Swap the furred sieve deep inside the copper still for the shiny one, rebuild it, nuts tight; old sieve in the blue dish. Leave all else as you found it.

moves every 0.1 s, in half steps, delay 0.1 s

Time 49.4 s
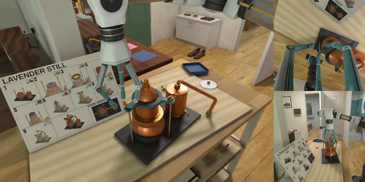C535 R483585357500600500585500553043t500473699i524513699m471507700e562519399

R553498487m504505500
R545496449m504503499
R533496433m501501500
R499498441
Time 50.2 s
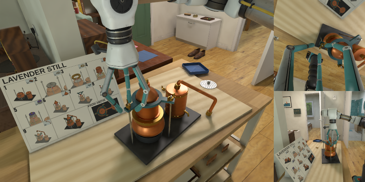C535 R484585349501600500585500553043t500473699i521520700m476514700e558518396

R485498546e517500511
R518498561i500496499e543502529
R541498559i500499500e556502537
R550498526
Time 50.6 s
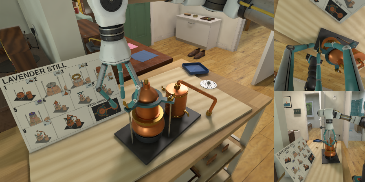C535 R483585357500600500585500553043t500473699i524513699m472508700e562518398

R551498488i500501500m504505500
R545498449m504502499
R533496433m501500500
R501498440
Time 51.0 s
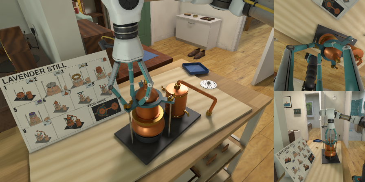C535 R491585354499600500585501553043t500471700i524514700m477514699e566517401

R465498457
R435498481
R427500499
R453498524
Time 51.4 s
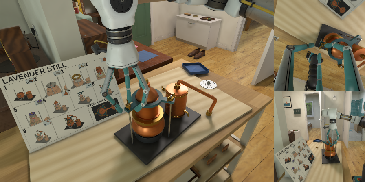C535 R484585349501600500585500553043t500473699i521520699m477514700e559518396

R485498546i502494500
R520498561i500495500
R539500558i500499500
R534506517
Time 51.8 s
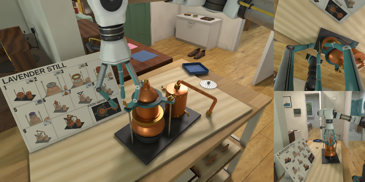C535 R483585357500600500585500553043t500473699i524513700m472507700e562519398

R523512475502492499500m504505500
R507512457500454500500m505504499e485506493
R501506463500416500500m501501499e490510497
R500500483500420500500
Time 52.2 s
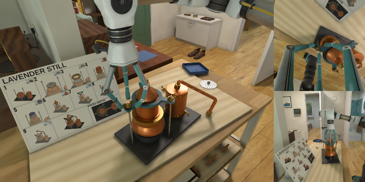C535 R486586353500600500572500569042t500473699i524513700m477514699e562519399

R500498494500450500500m499499500
hold
hold
R501498497
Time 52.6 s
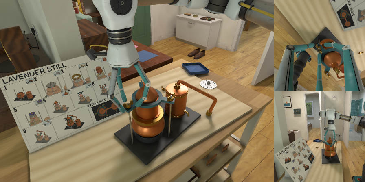C535 R486586353500600500556500583042t500473699i524513700m476514699e562520399

hold
Rt500505500i495497500m504498500
Rt500511500i490495500m509495500
Rt500512500i489494500m510494500
Rt500511500i490495500m510494500
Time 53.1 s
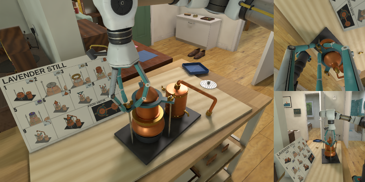C535 R486586353500600500556500583027t500481700i517510700m483510699e562520399

Rt500504499i496497499m504498499
Rt500510497i490494496m509495497
Rt500514495i484491493m514492494
hold
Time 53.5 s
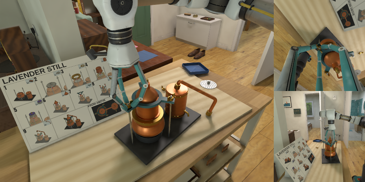C535 R486587353500600500556500583012t500486699i510506699m490505698e562520399

R499498498500474500500t500514495i484490493m514493494
R499498498500426500500
R499498498500382500500
R499498498500356500500t500508497i491491496m509497497
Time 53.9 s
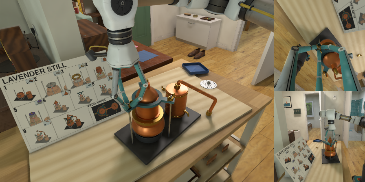C535 R486587353500600500526500596010t500488699i509507699m490504698e562522399

R499498498500374500500
R499498498500418500500t500510497i489490495m511496496
Rt500511496i486489493m512494495
R500498496t500510497i488491494m510495496
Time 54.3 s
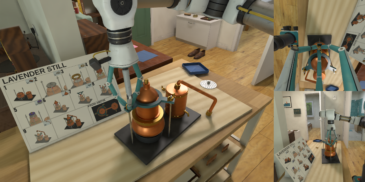C535 R486587353500600499472501596011t500488699i510507699m491505698e561525400

Rt500508498i490492496m508497497
hold
R499494496i491492496
R499478496t500507498i492492496m506498498
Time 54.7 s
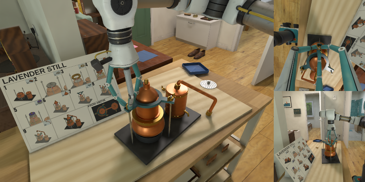C535 R486587353500600499470501595011t500487699i510507699m491505698e561525400

R501456497500502500500t500506498i492493496
R507432506501512502500i493493497m505498498
R516416520502524499500t500505499i492493497e521452499
R533410548500536500500i492494497m504499499
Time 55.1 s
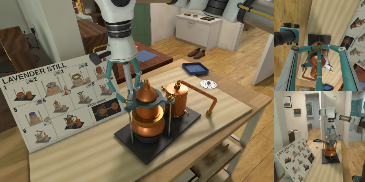C535 R487578354500600500475500597011t500487699i511507699m491505698e563520399

R553416574500544500500
R568434598500560500500t500505498i493494497
R579452611500572500500
R581466615501578497500
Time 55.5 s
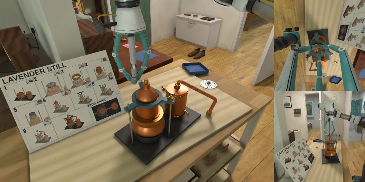C535 R495567366499600500501500600012t500487699i511507699m491506698e576514404

R582476617501576497500
R582484617501570497500e607498529
R582490619502564499500e614484520
R582496619502560499500e610488515
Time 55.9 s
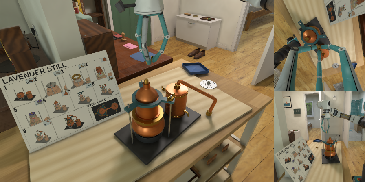C535 R509563387500600499543501590012t500487699i511507699m491506698e594514409

R582502619502560499500e605498512
R581516615500560500500
R579528616500562500500
R577548610500564500500
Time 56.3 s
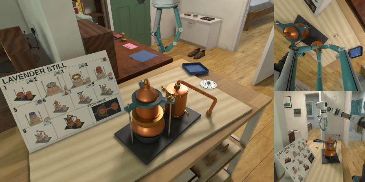C535 R523564407500600500571501570012t500487699i511507699m491506698e611515411

R573564605502566499500
R566582593502570499500
R558596583502572499500e559542504
R550612571502576499500
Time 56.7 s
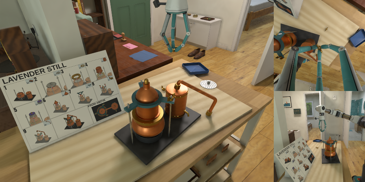C535 R535576424499600500593501538012t500487699i511507699m491506698e623522413

R543622559502578499500
R534632547502578499500
R528636536502576499500
R520638527500572500500
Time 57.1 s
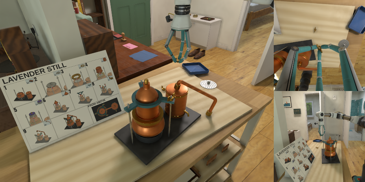C535 R542596435500600500600500494012t500487699i511507699m491506698e629530414

R516640520500568500500
R510640511500562500500
R507634508502556499500t500504499i492494497m504499499
R503608501503542501500
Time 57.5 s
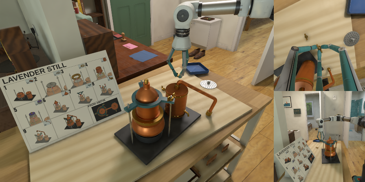C535 R545620439501600499590499456012t500487699i511507699m491506698e629539414

R502578499503528501500
R501550497501516502500
R501536497
hold
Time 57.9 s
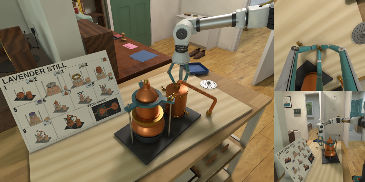C535 R545634439500600500581500442012t500487699i511507699m491506698e629544415

R499508496
hold
hold
Rt500502499i496497498m502500499
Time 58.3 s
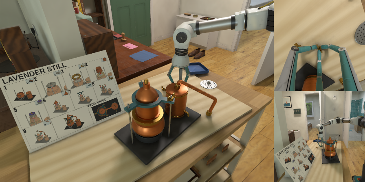C535 R545636439500600500581500442012t500487699i511507699m491506698e629544415

R499498498502498499500t500499500i500500501m500500501
R499496498i501500500m499501500
R501490497500500500500t500498500i502501500m499501500
R501468497t500498500m498502500
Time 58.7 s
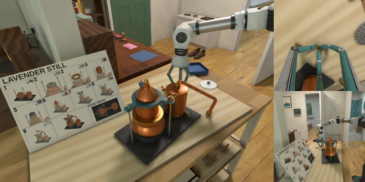C535 R545636439500600500582500442015t500485699i512508699m490506699e628544415

R501438497t500497500i502501500m497502500
R498402494t500492500i507504500m492505500
R498376490t500489500i510505500m489506500
R496360482m491505501e505450496
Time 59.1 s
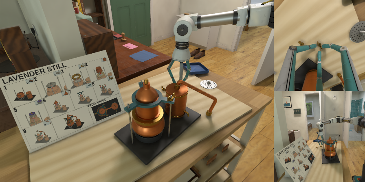C535 R545623439500600500581500442032t500476699i519512699m481511699e630540414

R492354473500502500500e500446496
R487356460
R482362447
R479372431499502498500
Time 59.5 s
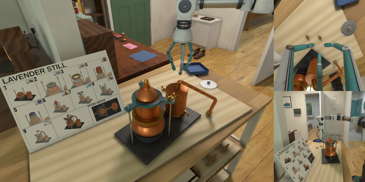C535 R543600434499600500581501441041t500473699i523513699m477514700e630531413

R475384415
R471402398
R465420383e471460496
R463442371500502500500
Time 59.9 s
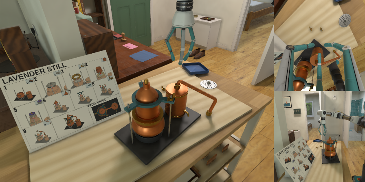C535 R538582418500600500580500440041t500473699i523513699m477514700e626524413

R461462365
R460478361
R458490358499502498500
R458496358e430476496
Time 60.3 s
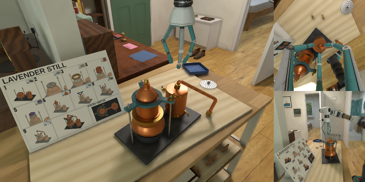C535 R532578396500600501580501440041t500473699i523513699m477514700e617519412

R457500356e427472493
R458502358498502501500
R461506361
R466512380
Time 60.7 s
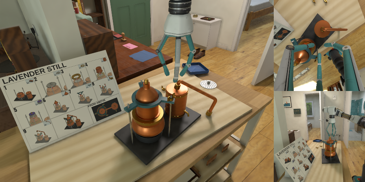C535 R525578373500600501579500439041t500473699i523513699m477514700e603513411

R473516403
R484512440
hold
hold
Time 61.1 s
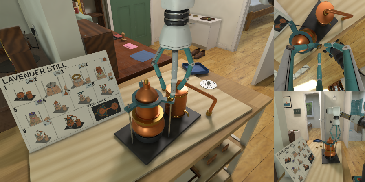C535 R521581360500600500579500439041t500473699i523513699m477514700e595512409

hold
hold
hold
R497512497500518500500
R497524497500534500500
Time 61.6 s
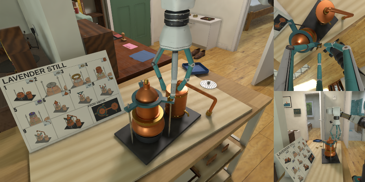C535 R521581360500600500578500437041t500473699i523513699m477514700e595512409

R497534497500534500500
R499532496
R500522496
R500512496
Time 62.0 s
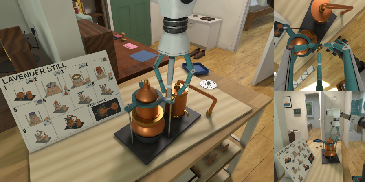C535 R521586360500600500568500426041t500473699i523513699m477514700e594514410

hold
hold
hold
Rt500502500i498499500m502498500
Rt500508500i493496500m507496500
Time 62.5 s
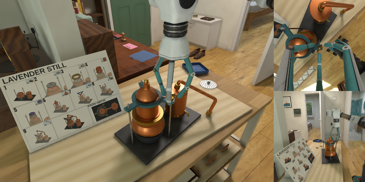C535 R521587360500600500568500426040t500473699i523513699m477513700e594514410

Rt500511500i490494500m510494500
Rt500501500i499499500m502499500
Rt500505499i493496498m507496498
Rt500510497i488493495m513493495
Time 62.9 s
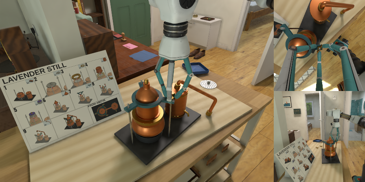C535 R521587360500600500568500426024t500480699i516509699m485509699e594514410

Rt500512497i485492495m515491495
Rt500507498
R499498498500494500500t500506498i490493497
R499498498500462500500m510493496e505504502
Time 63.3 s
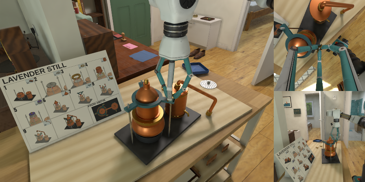C535 R521587360500600500569500428011t500487697i510507698m490506698e594514410

R499498498500424500500
R499498498500396500500m511494496
R499498498500384500500i492491496m512496496
R499500498500380500500i492490496m512497496
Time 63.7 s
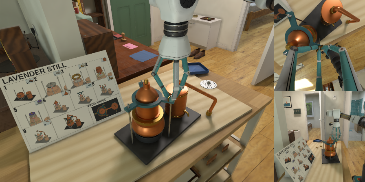C535 R521587360500600500597500476011t500488697i508508698m490504698e594517410

R499500498500380500500t500505499i493489496m512498496e498526507
R499500498501380502500t500501500i498492498m507501498
R497500499503386501500
R497500499501416502500
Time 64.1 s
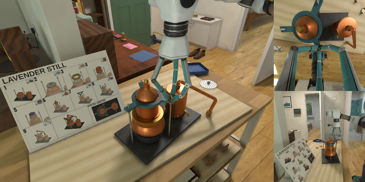C535 R521587360500600500594500535012t500487698i509508698m490506698e593521411

Ri496492498m507499498
R497500499500484500500t500504499i495491497m509498497
Rt500505499i494490497m510497497
Rt500507498i492489496m512496496
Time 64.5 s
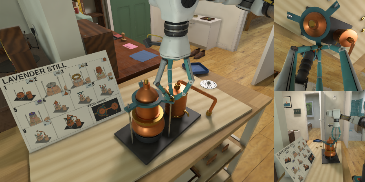C535 R521587360500600500585501553010t500488698i509507698m491506698e593522412

Rm513496496
R499498496t500503499i496494498m506498498
Rt500499500i501500500m499500500
R499496496i501501500m498500500
R499494496t500498500i502501500m498501500
R514492491t500497500i502500500m498501500
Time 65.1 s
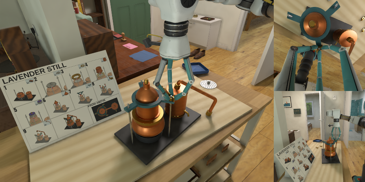C535 R521586360500600500585501553014t500486698i510509698m489507698e592522412

R539494477t500497500i503500500m498501500
R535496468t500491501i510504501m492505501e517490500
R500498470t500490501i511505501m490505501
R456498480t500492501i509504501
